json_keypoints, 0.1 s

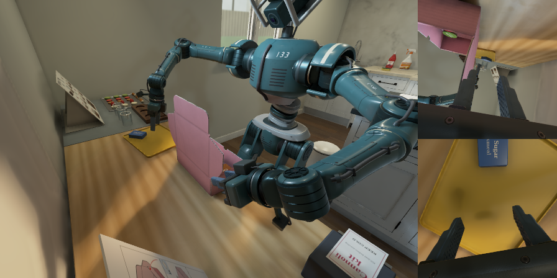R 509 -307 89, 14 -8 -99, -60 -80 -2, 72. L 547 257 174, -1 -87 -49, 100 -1 -1, 30. Base. Camera 780 526 481, -51 -71 -49, -82 57 1
{"right": {"points": [492.0, -297.1, 207.0, 536.2, -270.8, 89.3, 480.9, -343.9, 87.9]}, "left": {"points": [547.6, 361.2, 232.7, 571.7, 256.6, 173.5, 521.3, 256.9, 173.9]}, "base": [0.0, 0.0, 0.000]}

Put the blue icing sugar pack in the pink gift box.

{"right": {"points": [523.6, -340.0, 197.4, 571.9, -319.7, 80.1, 509.5, -386.9, 78.7]}, "left": {"points": [547.8, 361.2, 232.9, 571.8, 256.5, 173.7, 521.4, 256.9, 174.1]}}
